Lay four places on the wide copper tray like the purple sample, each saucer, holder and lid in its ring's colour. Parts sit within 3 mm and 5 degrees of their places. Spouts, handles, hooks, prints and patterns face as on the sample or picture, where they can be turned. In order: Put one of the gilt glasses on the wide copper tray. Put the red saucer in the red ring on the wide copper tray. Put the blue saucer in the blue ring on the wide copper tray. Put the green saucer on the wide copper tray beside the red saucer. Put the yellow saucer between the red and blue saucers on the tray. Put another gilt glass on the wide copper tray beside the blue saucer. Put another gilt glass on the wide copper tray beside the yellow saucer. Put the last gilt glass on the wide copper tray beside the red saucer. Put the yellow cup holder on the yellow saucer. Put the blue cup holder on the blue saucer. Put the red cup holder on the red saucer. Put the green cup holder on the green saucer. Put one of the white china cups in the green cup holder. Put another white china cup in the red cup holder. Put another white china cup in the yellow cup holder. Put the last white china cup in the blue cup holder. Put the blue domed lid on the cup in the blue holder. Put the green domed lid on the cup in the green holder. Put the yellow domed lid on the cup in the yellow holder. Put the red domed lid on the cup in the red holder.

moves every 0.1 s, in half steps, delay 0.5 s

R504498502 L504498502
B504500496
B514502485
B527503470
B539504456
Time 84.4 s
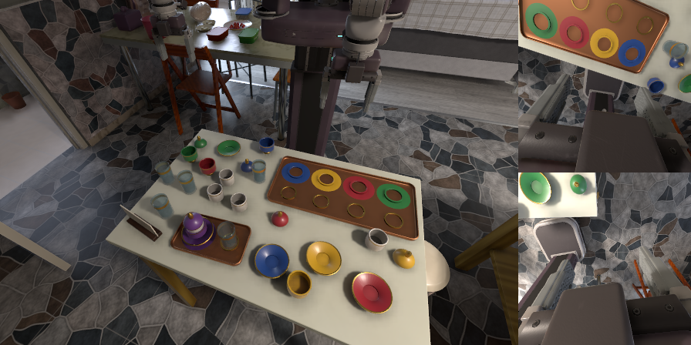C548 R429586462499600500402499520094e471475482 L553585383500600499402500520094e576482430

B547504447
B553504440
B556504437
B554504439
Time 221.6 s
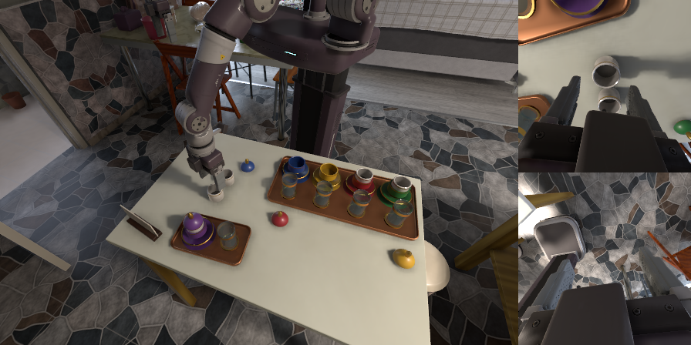C548 R405586513499600500430499572094e452476507 L462636366501600500425500566067e499525391

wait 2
L504522502
L503544504
L502548501
L502538501
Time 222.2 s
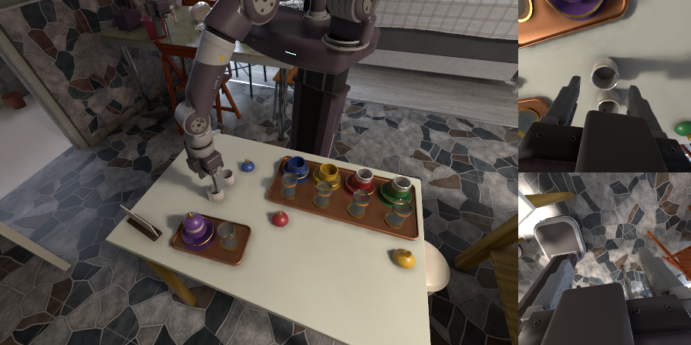C548 R405586513499600500430499572094e452476507 L462636365500600500425500566067e499526391

L502530501
L502522501
L504510500
hold
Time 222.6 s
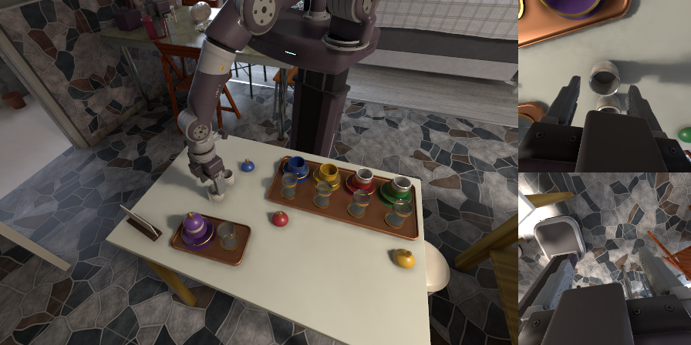C548 R405586513499600500430499572094e452476507 L462642366500600500425500566067e498530391

hold
hold
L502498501500500500471
hold
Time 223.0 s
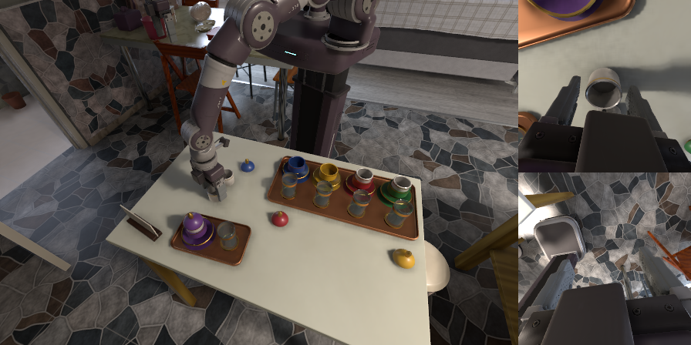C548 R405586513499600500430499572094e452476507 L462649366500600500425500566067e498537391

hold
hold
hold
hold
L504476500500498500500
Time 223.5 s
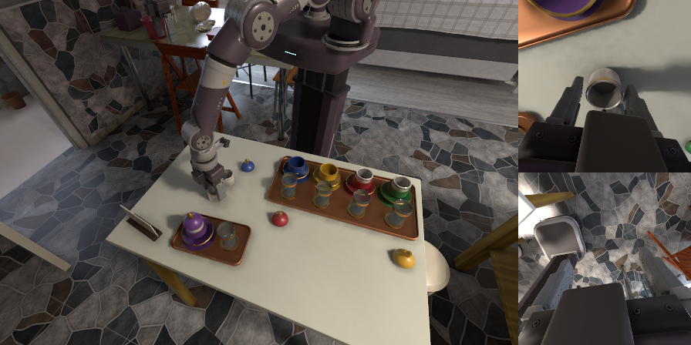C548 R405586513499600500430499572094e452476507 L462649366500600500425500566048e498538391

L509450500500492500500
L525426504500486500500
L546416508500480500500
L571426511503478499500
L594446514503476499500
L606466516501476498500
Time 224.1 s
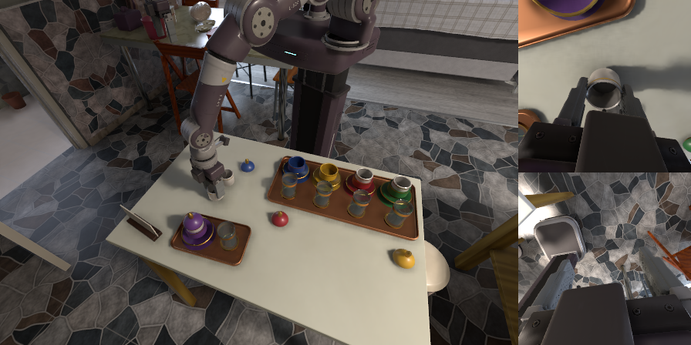C548 R405586513499600500430499572094e452476507 L462645366500600500424500565047e498536391

L610480518501476498500
L613490520501476498500
L615494521501476498500
L613494520501476498500
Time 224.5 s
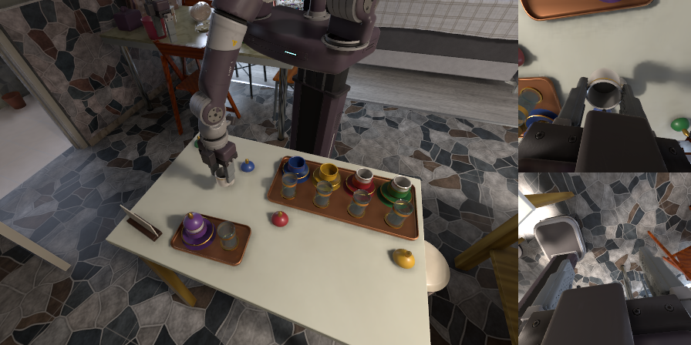C548 R405586513499600500430499572094e452476507 L473630368499600500415499553047e503517391

L613496520501476498500
L613496520501476498500
L612496519499476497500
L613496520499476497500
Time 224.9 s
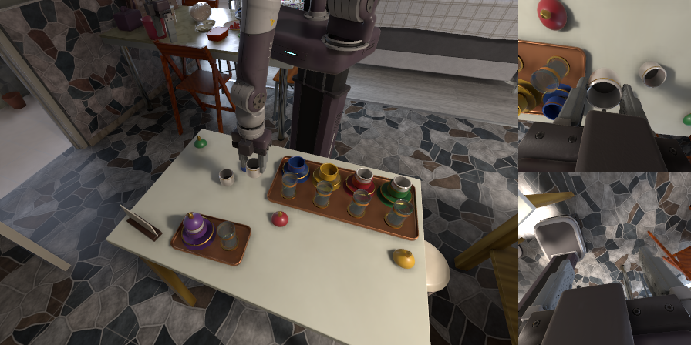C548 R405586513499600500430499572094e452476507 L497626371499600500407499537047e514505390

L613498522500476500500
L608502522502476501500
L600504520501478498500
L580506514499482497500
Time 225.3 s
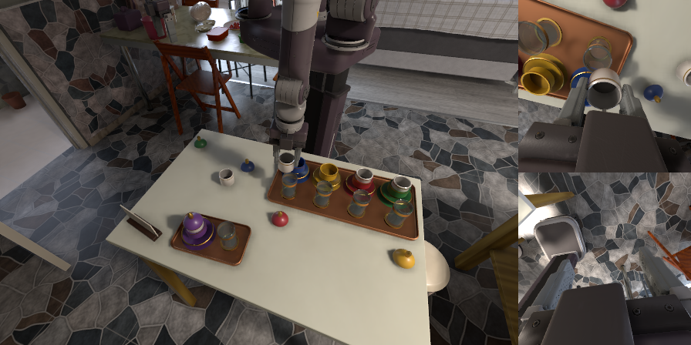C548 R405586513499600500430499572094e452476507 L521625375499600500402499520047e527500386

L553508511499488497500
L528506507501494498500
L510502503
hold
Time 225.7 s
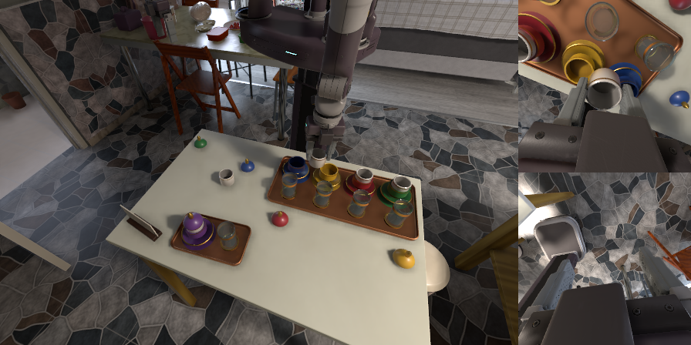C548 R405586513499600500430499572094e452476507 L545626379499600500400499502047e543499381

hold
L498512499
L496524500
L497526501
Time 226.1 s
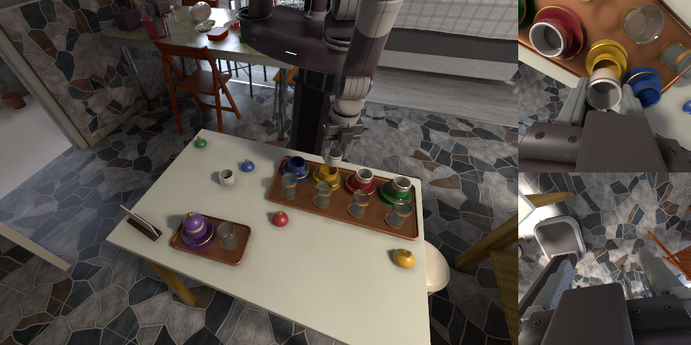C548 R406586513499600500430499572094e452476507 L555627381500600500400500494047e554500379

L500522500
L502518501
L501518503
L502524501
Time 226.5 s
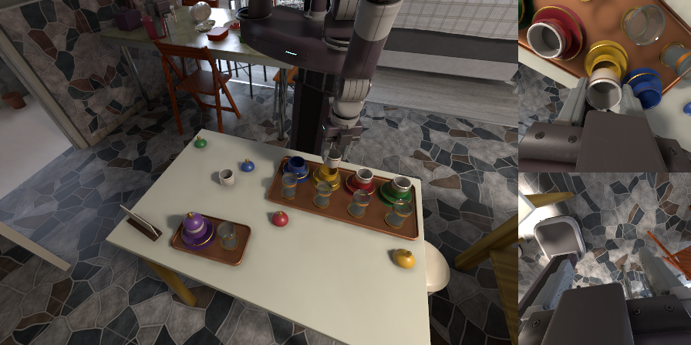C548 R406586513499600500430499572094e452476507 L554629381500600500400500494047e554502379

L502530501
L502528501
L502522501
L502512501
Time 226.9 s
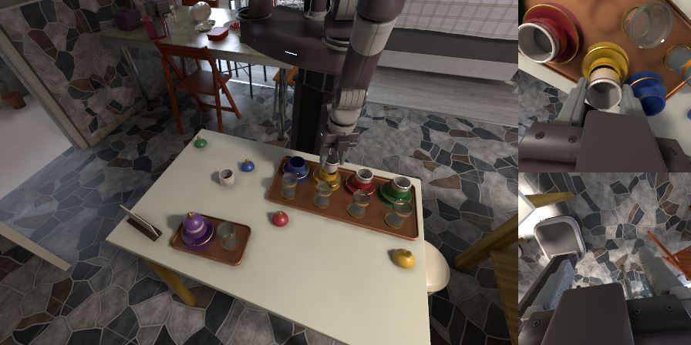C548 R405586513499600500430499572094e452476507 L554634381500600500400500494047e553507376

hold
hold
L502498501
hold
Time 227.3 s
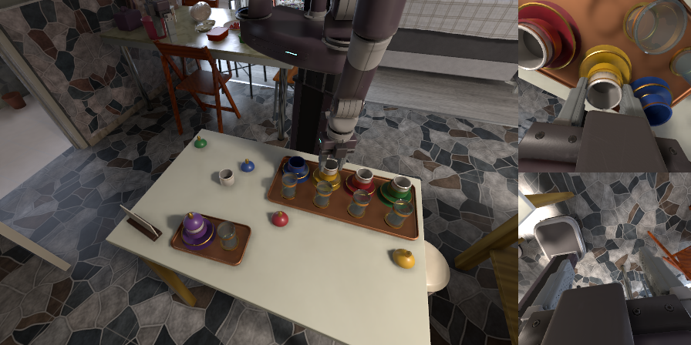C548 R405586513499600500430499572094e452476507 L554641381500600500400500494047e553514374

hold
hold
L500500500500500500519
hold
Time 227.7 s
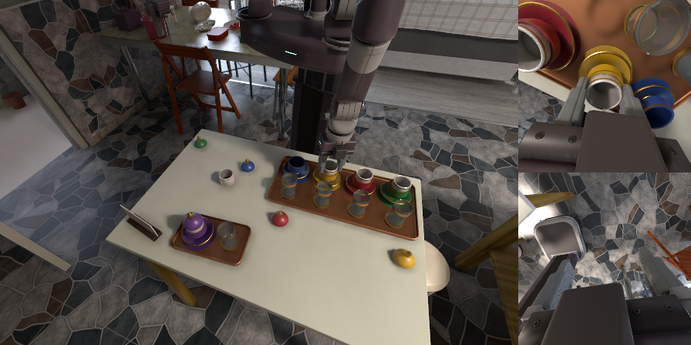C548 R405586513499600500430499572094e452476507 L554641381500600500400500494047e553515374

L502498501
hold
hold
hold
hold
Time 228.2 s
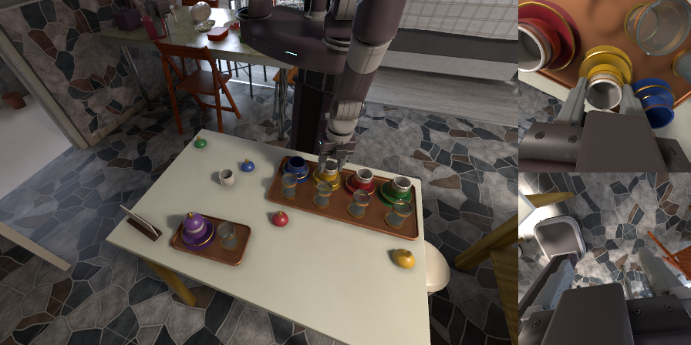C548 R405586513499600500430499572094e452476507 L554641381500600500400500494061e553515374

hold
hold
L499500502
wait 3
L502478501
L494456499499504502500
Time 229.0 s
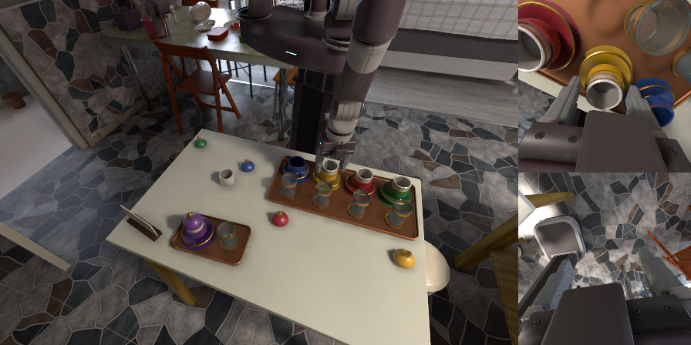C548 R405586513499600500430499572094e452476507 L554641381500600500400500494066e553515374

L463452501500516500500
L429458502500528500500
L407472502500532500500
L399486500500534500500
L394496502502534501500
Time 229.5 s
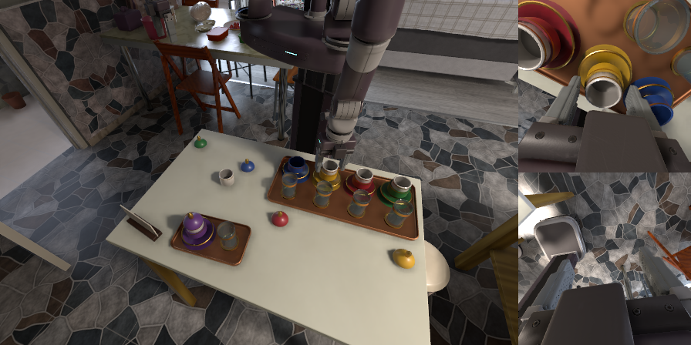C548 R405586513499600500430499572094e452476507 L554640381500600500400500494066e553513374

Re500502500 L394502500501534503500e416504524
L395504498499536502500e423508523
L396504501500536500500e428510526
L395504503500534500500e435514525
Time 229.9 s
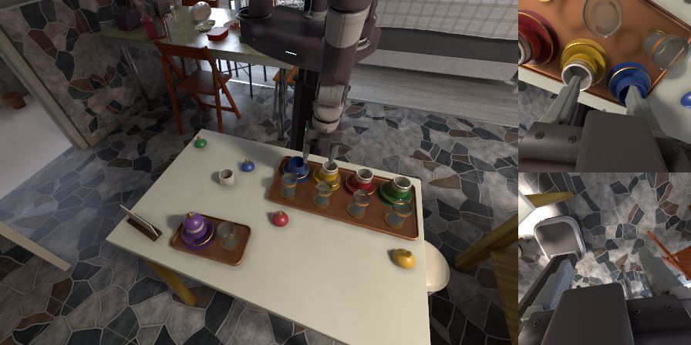C548 R406586513499600500430499572094e452476507 L540631381500600500401500511066e539504381

L394506502501534503500
L394506502501534503500
L392504501501534503500
L395508503501534503500
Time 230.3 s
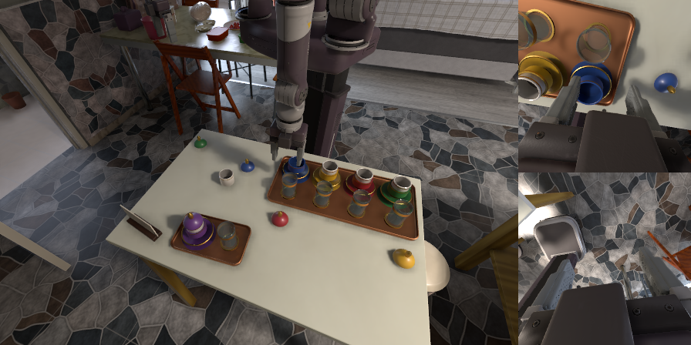C548 R405586513499600500430499572094e452476507 L516631381500600500407500537066e521504388

L404514503501532503500
L428518501499526502500
L453518500499518502500
L478512500
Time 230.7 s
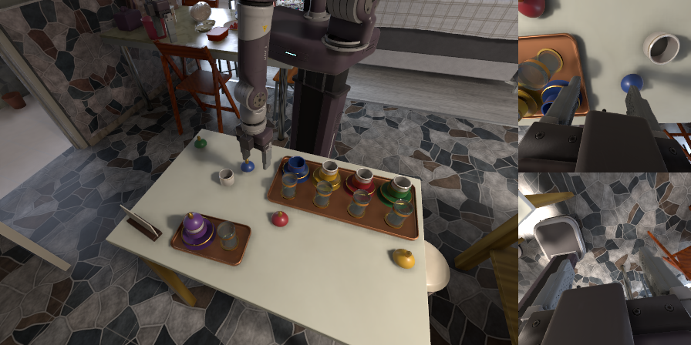C548 R405586513499600500430499571094e452476507 L492632382501600500419500559066e508508394

hold
hold
hold
L502498501
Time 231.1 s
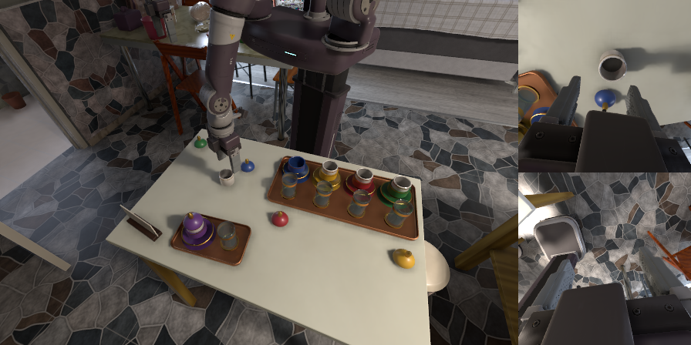C548 R405586513499600500430499572094e452476507 L472635382501600500435500576066e499516398

hold
L502512501
L503534499
L504546500
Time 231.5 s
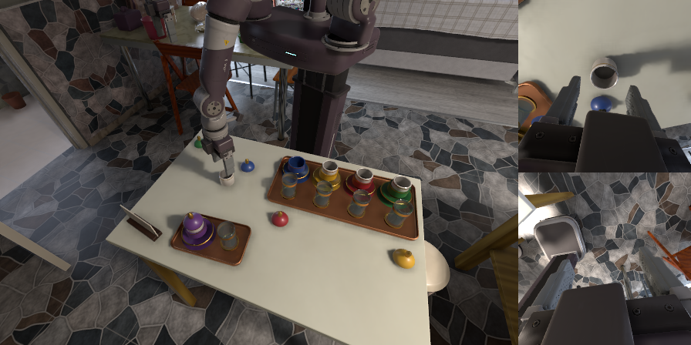C548 R405586513499600500430499572094e452476507 L469636382500600500438500578066e498518398

L503544499
L502534501
L504526502
L503516499
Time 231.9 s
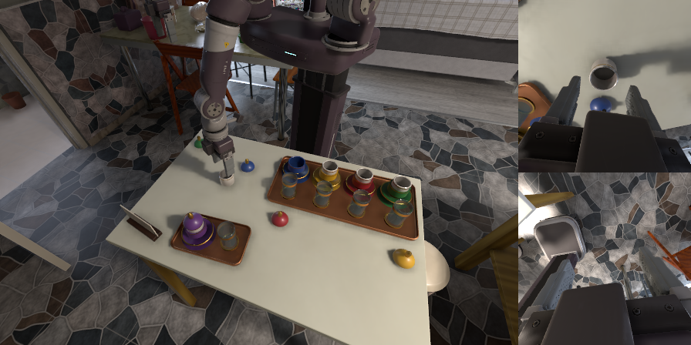C548 R405586513499600500430499572094e452476507 L469638382500600500438500578066e498519398

L503506499
hold
hold
L502498501500500500472
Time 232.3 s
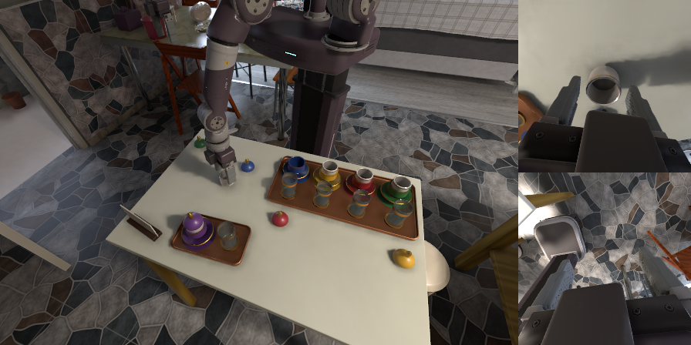C548 R405586513499600500430499572094e452476507 L469648382500600500438500578066e496528398

hold
hold
hold
hold
hold
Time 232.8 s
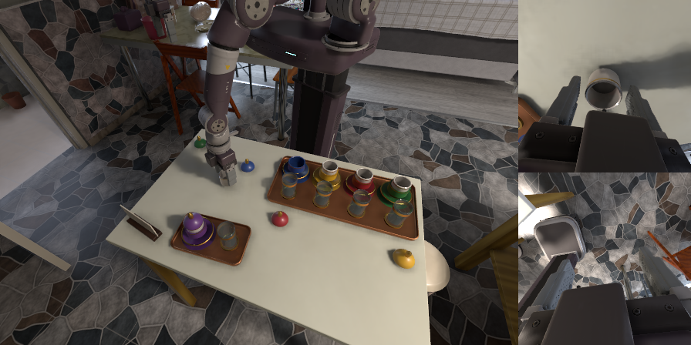C548 R405586513499600500430499572094e452476507 L469649382500600500438500578066e496530397

hold
hold
L504498497
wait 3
L504478502
L506456501500496500500
L519436503500492500500
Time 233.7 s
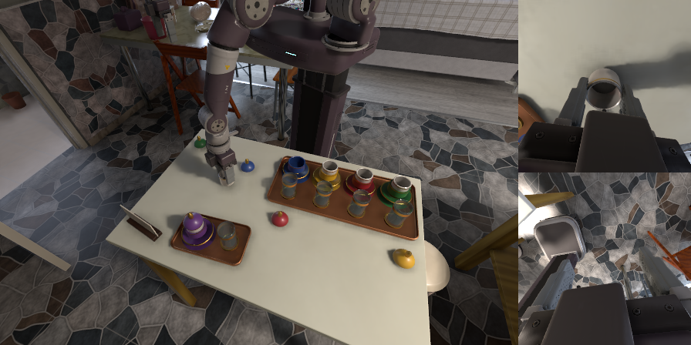C548 R405586513499600500430499572094e452476507 L469649382500600500438500578047e496530397

L534424504500490500500
L557428507501488498500
L578440511503486499500
L590458512503484499500
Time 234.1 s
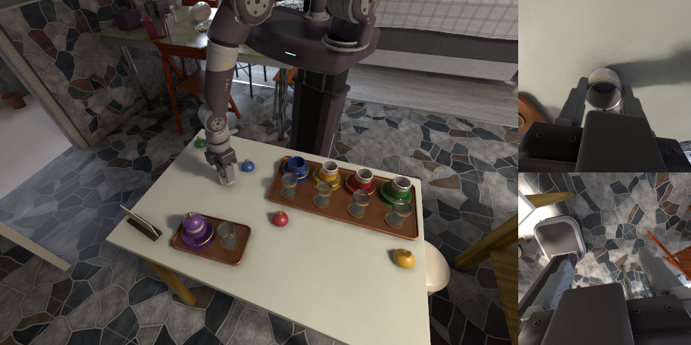C548 R405586513499600500430499572094e452476507 L469646382500600500437500578047e496528397

L597472512501486498500
L601486513499486497500
L602492516501486498500
L603494514501486498500
